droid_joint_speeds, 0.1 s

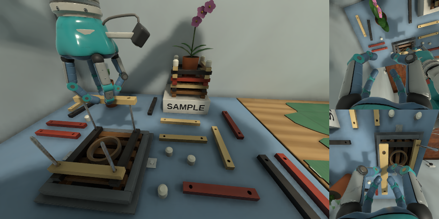R joints 111 28 -101 98 110 -63 -20, 399 -13 143, 1 1 -100, -24 97 0, 21, tips 0 -16 122, 17 0 121, 0 18 122, -16 0 121. L joints 112 28 -81 55 -69 98 -39, 537 62 328, 0 0 -100, 0 -100 0, 43, tips 0 28 123, 28 0 123, 0 -28 123, -28 0 123. Torso joints 432. Base. Head -25 33. Camera 158 -38 244, 76 -35 -54, -42 -91 0

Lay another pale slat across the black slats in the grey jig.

[-0.05, -0.01, -0.03, -0.01, -0.05, 0.03, 0.01, 0.95, 0.000, 0.000, 0.000, 0.000, 0.000, 0.000, 0.000, 0.000, 0.000, 0.000, 0.000, 0.000, 0.00, -0.01, 0.00, -0.02, 0.00, 0.00, -0.01, 0.65, 0.000, 0.000, 0.000, 0.000, 0.000, 0.000, 0.000, 0.000, 0.000, 0.000, 0.000, 0.000, 0.000, 0.000, 0.000, 0.00, 0.00, 0.00]
